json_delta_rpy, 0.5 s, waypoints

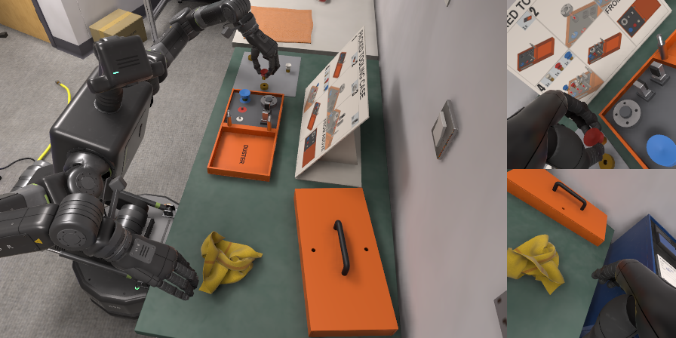R 388 -404 149, 0 0 -100, 100 0 0, 96, tips 15 -12 123, 21 106 124, 4 106 125, -13 107 122, -28 104 102. L 477 365 102, 1 0 -100, -96 26 0, 14, tips 15 -32 124, 24 -61 125, 6 -62 125, -10 -42 56, -22 -42 51. Base. Camera 614 -693 862, -10 64 -77, 99 16 0

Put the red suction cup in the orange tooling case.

{"right": {"position": {"x": 0.0, "y": -0.2, "z": 0.1}, "rotation": {"roll": 0.0, "pitch": -0.1, "yaw": 0.0}}, "left": {"position": {"x": -54.0, "y": -97.5, "z": -13.5}, "rotation": {"roll": -0.1, "pitch": 0.5, "yaw": 0.0}, "grip": 0.01, "thumb": {"thumb_x": 0.0, "thumb_y": -14.0, "thumb_z": -5.0}, "index": {"index_x": -1.1, "index_y": 6.6, "index_z": -2.0}, "middle": {"middle_x": -0.1, "middle_y": 7.2, "middle_z": -2.7}, "ring": {"ring_x": 0.0, "ring_y": -0.5, "ring_z": -0.5}, "little": {"little_x": 0.2, "little_y": 0.1, "little_z": -0.5}}, "base": {"forward": 0.0, "left": 0.2, "turn_left": 0.0}}
